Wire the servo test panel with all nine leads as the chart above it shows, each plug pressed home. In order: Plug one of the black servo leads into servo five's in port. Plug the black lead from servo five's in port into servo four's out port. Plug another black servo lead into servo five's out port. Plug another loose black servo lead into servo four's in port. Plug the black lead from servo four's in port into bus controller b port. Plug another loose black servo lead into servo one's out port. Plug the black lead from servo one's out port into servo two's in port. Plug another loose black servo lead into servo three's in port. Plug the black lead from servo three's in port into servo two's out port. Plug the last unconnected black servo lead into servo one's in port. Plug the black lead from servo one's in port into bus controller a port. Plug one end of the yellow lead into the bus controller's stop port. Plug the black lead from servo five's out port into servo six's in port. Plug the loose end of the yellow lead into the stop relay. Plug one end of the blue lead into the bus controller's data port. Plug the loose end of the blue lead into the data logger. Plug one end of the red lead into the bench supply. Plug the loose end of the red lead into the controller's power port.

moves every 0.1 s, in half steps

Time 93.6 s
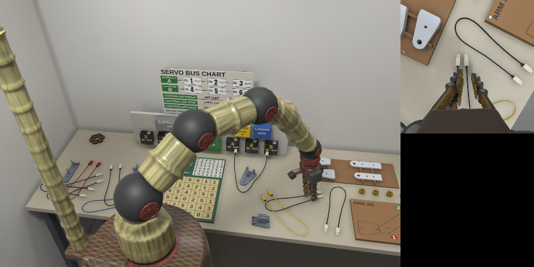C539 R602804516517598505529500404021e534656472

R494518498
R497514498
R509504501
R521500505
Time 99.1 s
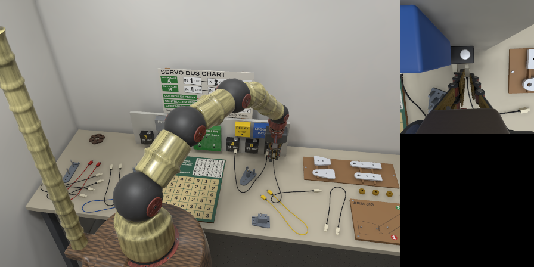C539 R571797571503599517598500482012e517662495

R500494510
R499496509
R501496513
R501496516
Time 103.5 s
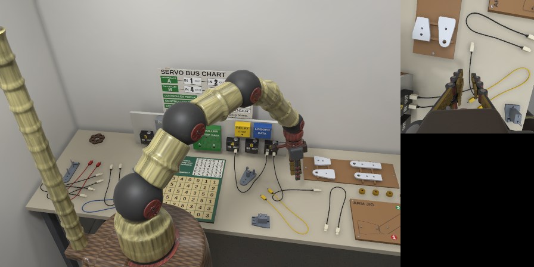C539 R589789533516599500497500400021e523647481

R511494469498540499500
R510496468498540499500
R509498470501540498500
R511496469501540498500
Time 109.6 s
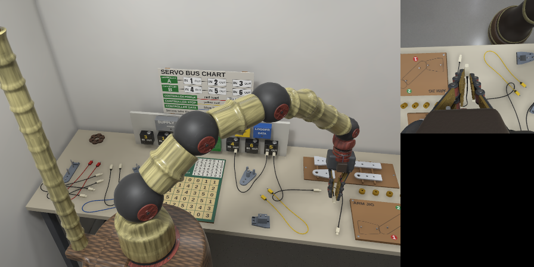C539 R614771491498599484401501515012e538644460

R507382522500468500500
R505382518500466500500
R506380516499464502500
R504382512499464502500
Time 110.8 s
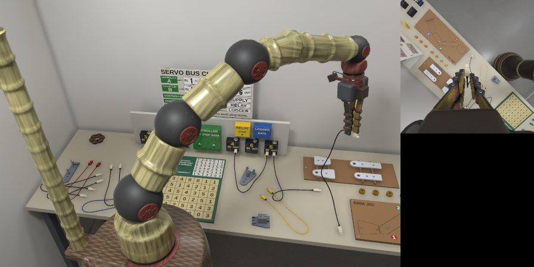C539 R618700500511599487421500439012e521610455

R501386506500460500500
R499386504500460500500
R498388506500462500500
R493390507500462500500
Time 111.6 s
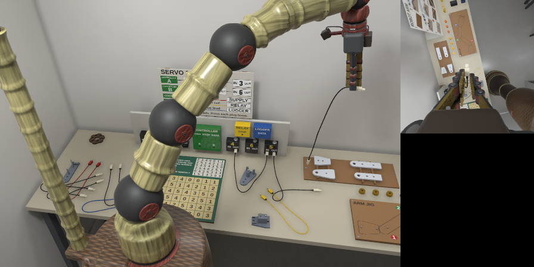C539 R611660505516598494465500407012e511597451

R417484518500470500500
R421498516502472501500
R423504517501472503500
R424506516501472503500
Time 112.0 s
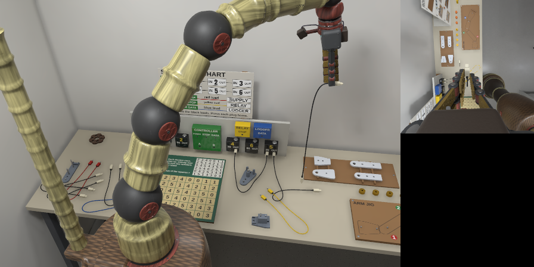C539 R595658509517598498485500401012e498589448

R423506517500472500500
R421504516500474500500
R418502517502474501500
R420502518501474503500
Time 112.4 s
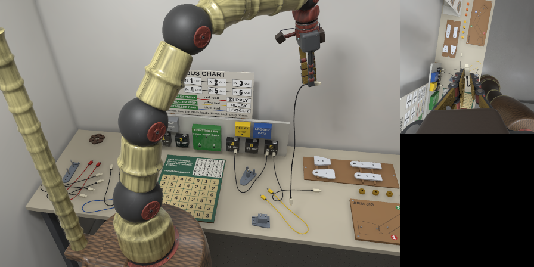C539 R579660513518598501505500400012e487583444

R423504517499474502500
R424506518500474500500
R423506517502474501500
R421504516501476503500
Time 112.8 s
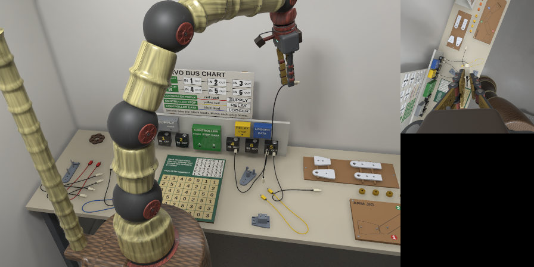C539 R564662517517598504524500403012e478580440

R422502515499476502500
R421504516500476500500
R421506516502476501500
R421506516501476503500
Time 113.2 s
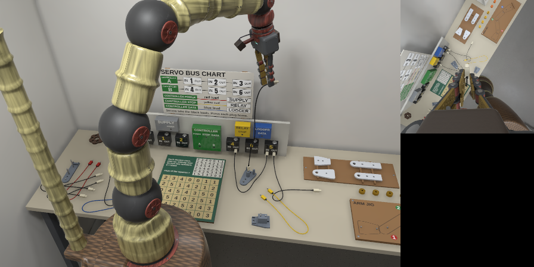C539 R550664520517598507538500407012e470577436

R423504517501478503500
R424504518500478500500
R424504516500478500500
R424504516501478503500
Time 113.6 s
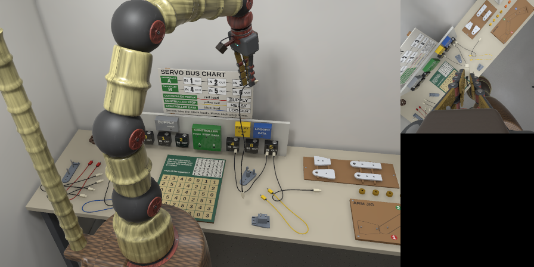C539 R534665525516598509553499415012e464576433

R424504516501480503500
R424506516502480501500
R424506516500480500500
R424504516499482502500
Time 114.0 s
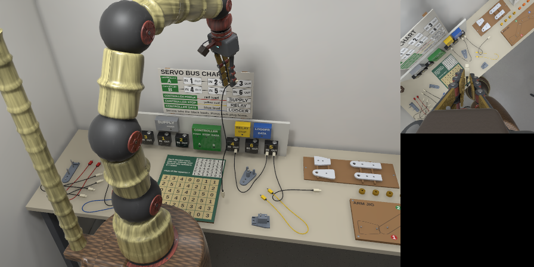C539 R516667529514598511566499425012e459575430

R425504517501486503500
R425506517502492501500
R427506515502496501500
R425506514
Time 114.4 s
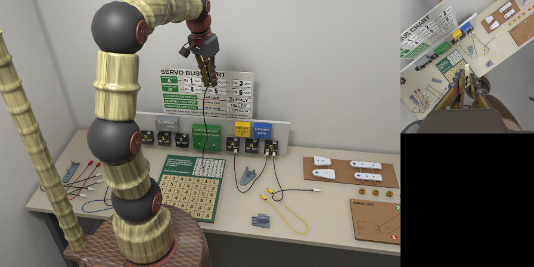C539 R502669533513598512571499429012e456575429

R430504513
R457502507
hold
R502498497
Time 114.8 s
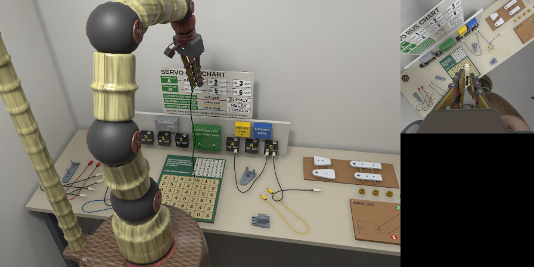C539 R490670535513598513571500430012e454575429

hold
hold
hold
R502496497
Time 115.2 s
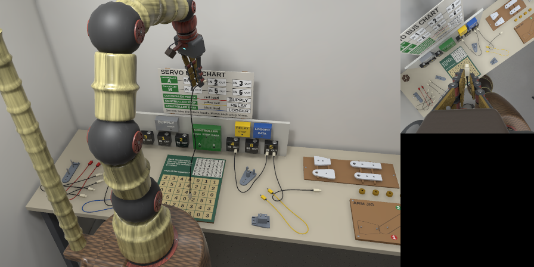C539 R490670535512598513571500430012e454575429

hold
hold
R502498497
hold
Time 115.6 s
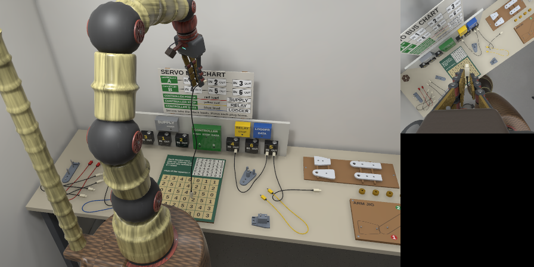C539 R491670535512598513571500430012e454575429

hold
R471500504
R442504511
R424506516
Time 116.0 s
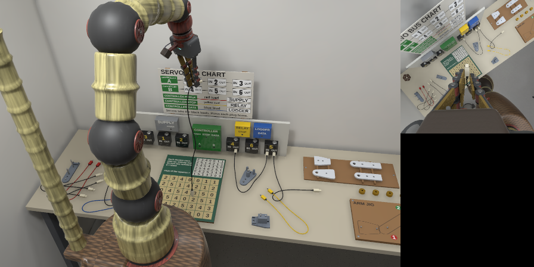C539 R485671537512598513571500430012e453575429

R424504516
R429504515
R435504514
R449504511
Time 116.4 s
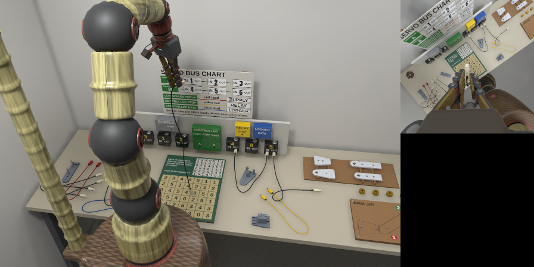C539 R471672540513598512571499430012e451575431

R462502506
R476500503
R486502500
R494522498
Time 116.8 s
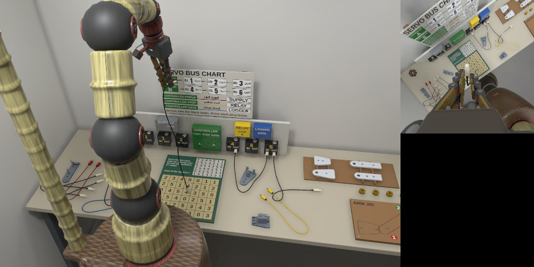C539 R463674542512598513571500430012e450576432

R501548498
R509578501
R517596507
R533600515
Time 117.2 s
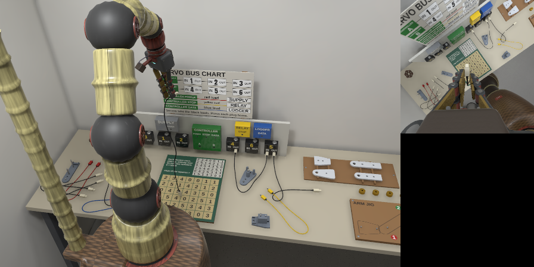C539 R464688543512599512571500430012e451578439

R547594523
R562584530
R572574537
R575570539503492499500
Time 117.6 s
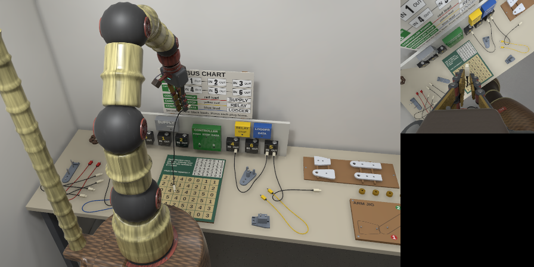C539 R476707550512599512571500430012e455584453

R575572539503486499500
R571574539501480498500
R568578539501478498500
R563582539504476498500
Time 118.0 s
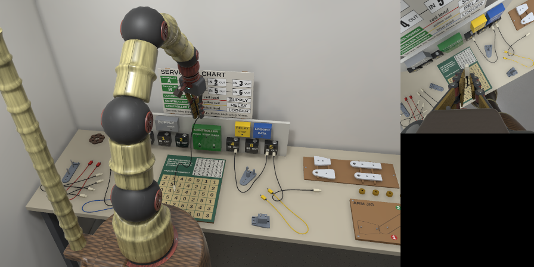C539 R490724559510599513579500439012e463593467

R560584536504474498500
R557584534503472499500
R556586536503472499500
R554590535503472499500
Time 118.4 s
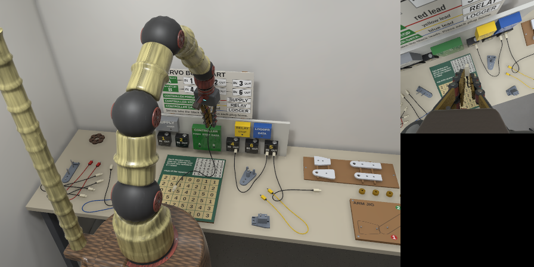C539 R502742567507599515589500455012e472605480

R552592531503474499500
R546596524503474499500
R540598520503476499500
R535600517504478498500
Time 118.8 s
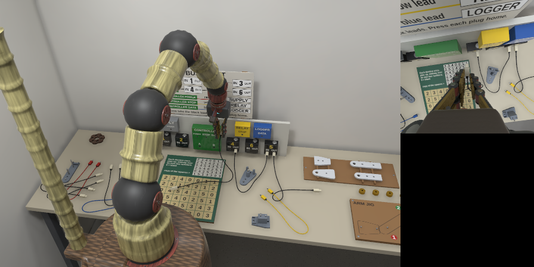C539 R512763573504599516596500472012e481620491

R530598513503482499500
R524594511503488499500
R521584512
R515572513
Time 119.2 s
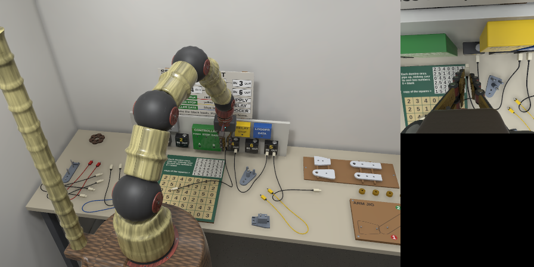C539 R517783576503599517598500481012e487636499

R511560512
R507546512
R503532509
R500520507
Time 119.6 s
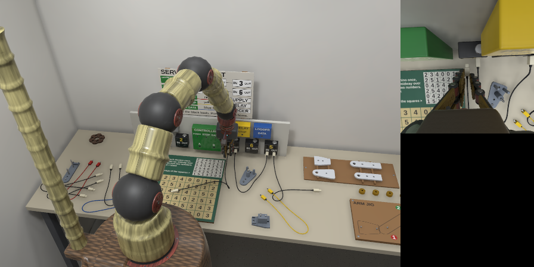C539 R519794578503598518598500481012e489646502

R499512504
hold
hold
hold
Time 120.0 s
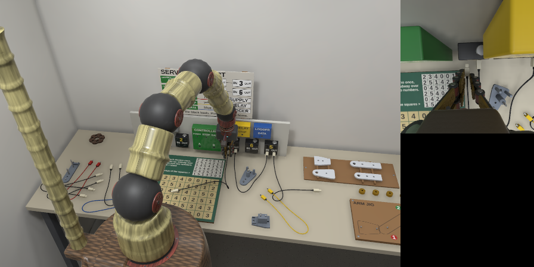C539 R519796579503598518598500481012e489648503

hold
R502498504500498500500
R503498509497496501500
R502496511
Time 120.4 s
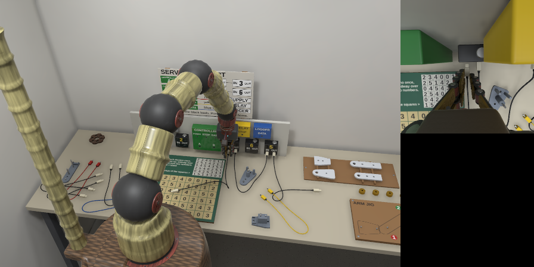C539 R519797580503599517598500483012e489649504

R502496511
R502494511
R504496512
R503496517
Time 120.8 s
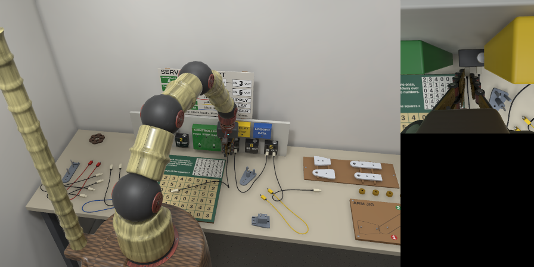C539 R519797582502599516598500483012e489651505

R504496519
R505496518
R504496512
R503496507
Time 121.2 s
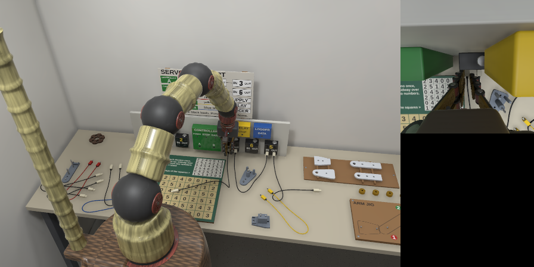C539 R520797584502599515598500483012e490652506

R502496501
hold
hold
R502494501503500499514
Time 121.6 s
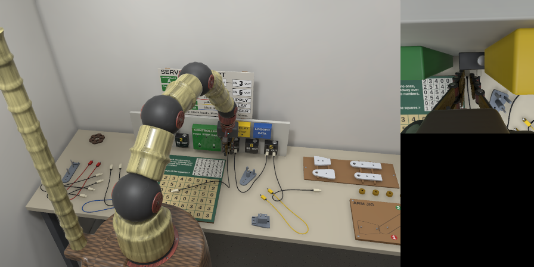C539 R520797584503599516598500483012e489652505

R502494501503500499509
hold
hold
R499496497
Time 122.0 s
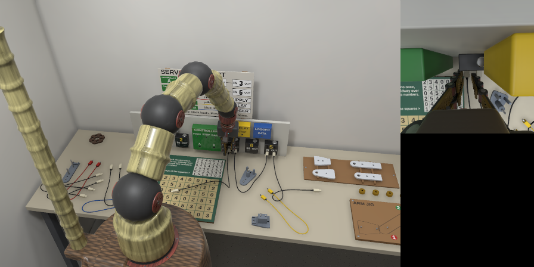C539 R520796584503599517598500483021e489651505

hold
hold
hold
R499494497
R496474488
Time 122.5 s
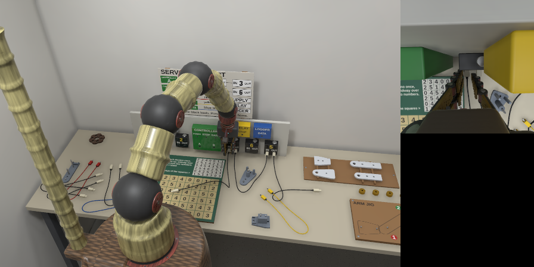C539 R520796584503598517598500483021e489651505

R490454479500498500500
R477450470500488500500
R463464462500476500500
R456480462498466499500
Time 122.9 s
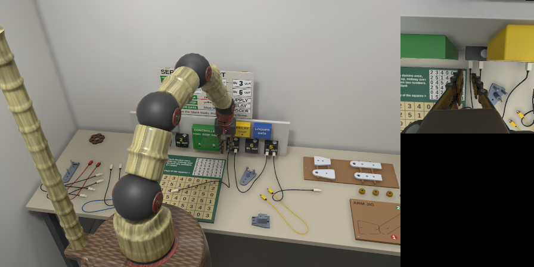C539 R515788579502598518600500491021e487641501

R456490465497462501500
R459496467499462502500
R462496467499462502500
R462496467500460500500
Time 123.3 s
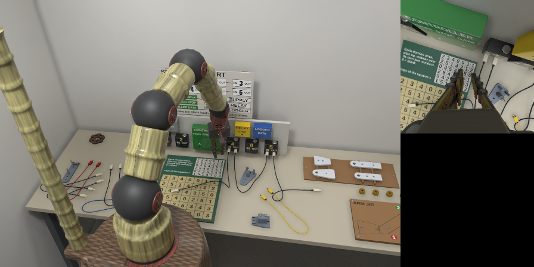C539 R507787572497599517598500518021e484637498

R461496468500460500500
R463496470499460502500
R464496471499462502500
R467496470502462501500
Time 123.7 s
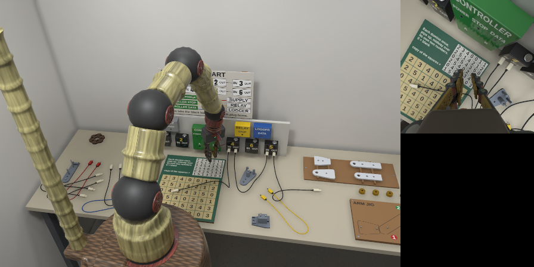C539 R499787566493599515589499545021e482634496

R467498467500462500500
R468496473500460500500
R466498472499460502500
R466498472499462502500
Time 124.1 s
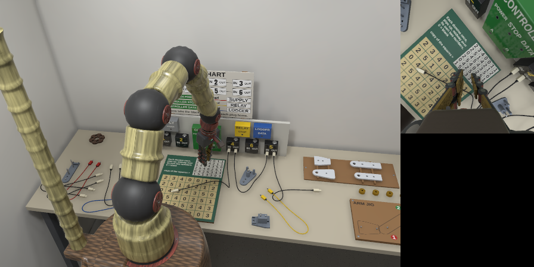C539 R492787560489599513573499569021e479632495

R467498470499462502500
R467496470502460501500
R467494470502460501500
R465496469500462500500
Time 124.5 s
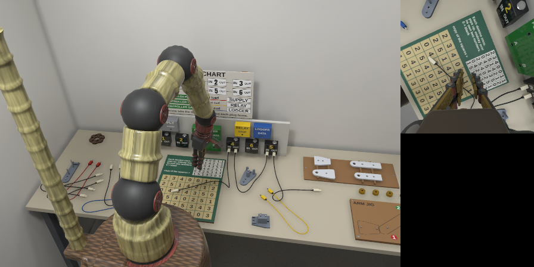C539 R486787555486599510554499584021e476631493

R467496470500462500500
R465498469499460502500
R465498469499460502500
R465498469500462500500
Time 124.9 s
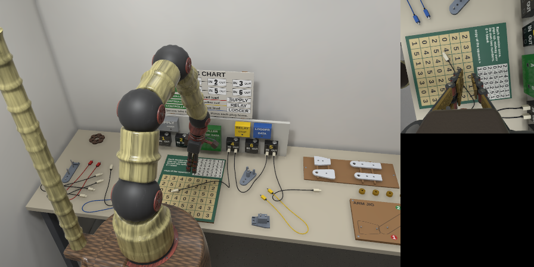C539 R477787549484599505524499597021e473630492

R462502467500462500500
R462504467502462501500
R462510467501462503500
R462518464499462502500
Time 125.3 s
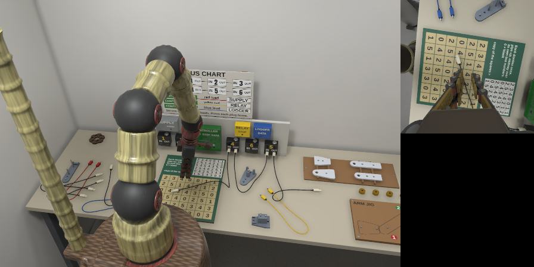C539 R469789542483599500497499600021e469630491

R464522468500464500500
R470526472500476500500
R481522482500488500500
R489516488
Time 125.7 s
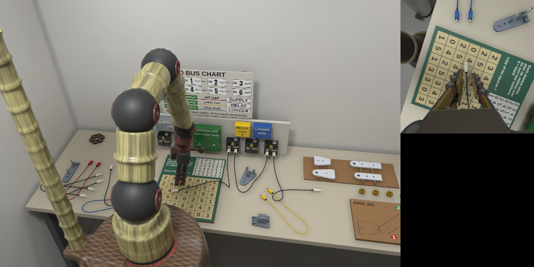C539 R463794537484599497479500598021e465633492

R494510491
R497504493502500501500
hold
hold
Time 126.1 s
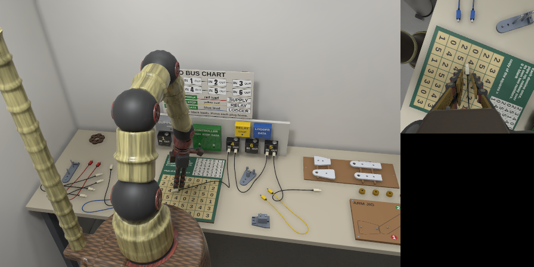C539 R462796536483599497478499598021e465634492

hold
R503516499
R503534499500502500500
R502540497
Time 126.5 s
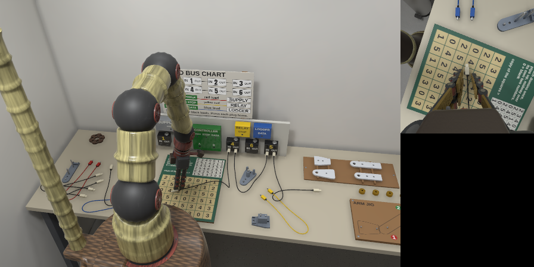C539 R462800536483599497479499598021e465637494

R503530499500502500500
R501520498
R501512496
hold
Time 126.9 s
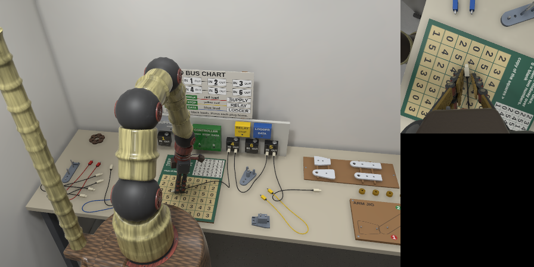C539 R462805537483599497480500598021e466641496

R501500498
hold
hold
R501500498502500501479
hold
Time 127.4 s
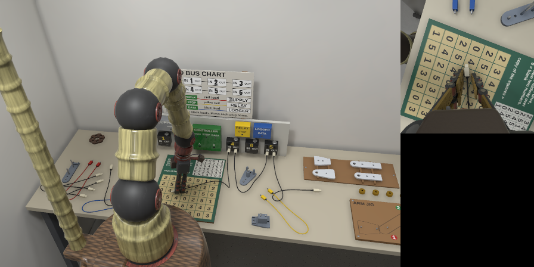C539 R462805537483599497480500598021e466642496

hold
hold
hold
hold
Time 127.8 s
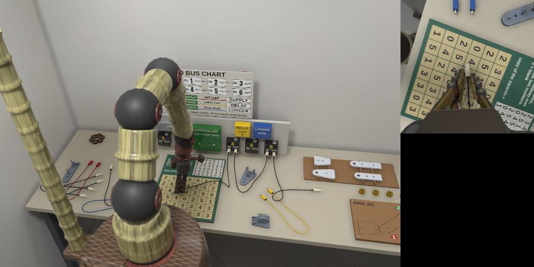C539 R462805537483599497480499598013e466642496

hold
hold
hold
hold
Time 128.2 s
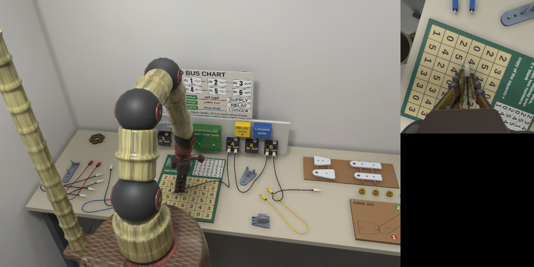C539 R462806537483599497480499598012e466642496

R501486498
R503464502
R510446507500508500500
R515444513500520500500
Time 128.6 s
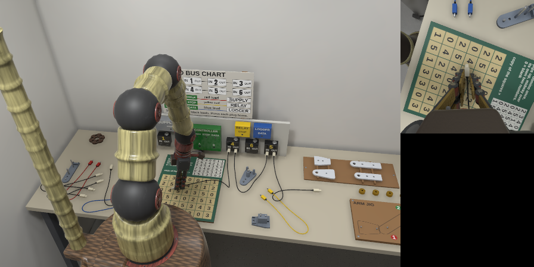C539 R463800538483599498481499598012e466637494

R519454518499530502500
R524466526499536502500
R525476527497538501500
R527484528498538499500
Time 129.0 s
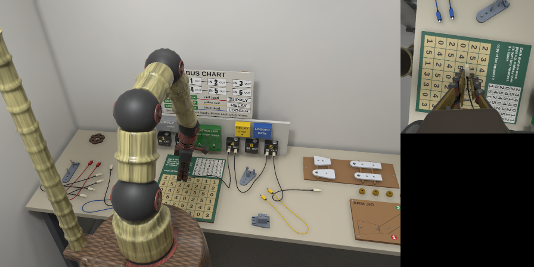C539 R467793543482598501506500600012e468632492

R527486528500538500500
R526490525503538499500
R526492525503538499500
R526494525500538500500
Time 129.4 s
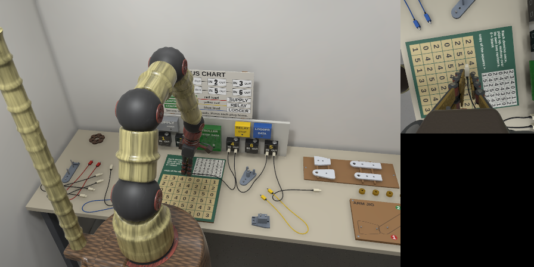C539 R473791549484598507533499594012e471632493

R525496527500540500500
R525498527500540500500
R525498524500538500500
R525498524500538500500
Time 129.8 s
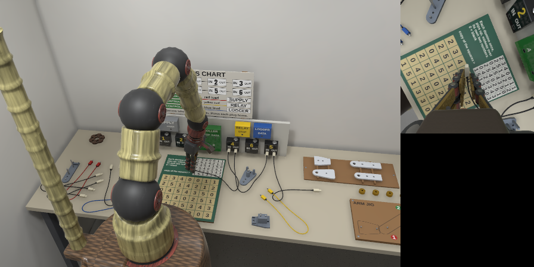C539 R478791554485598510558500582012e473633495

R524496526501538498500
R523498523501538498500
R525496524501538498500
R525496524502538501500
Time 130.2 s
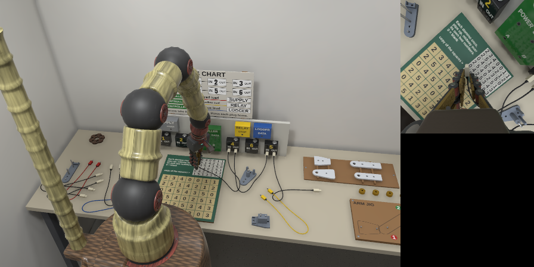C539 R483791560489598514578500562012e474634496

R525498524502538501500
R525498524500538500500
R526498525500538500500
R525496527501540498500
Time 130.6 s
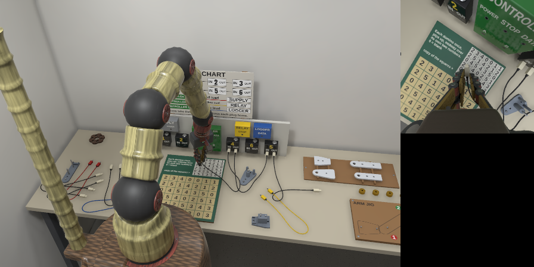C539 R487791565492598516591500542012e476635499

R525496527501540498500
R525498527501538498500
R528498529500538500500
R530500530500538500500
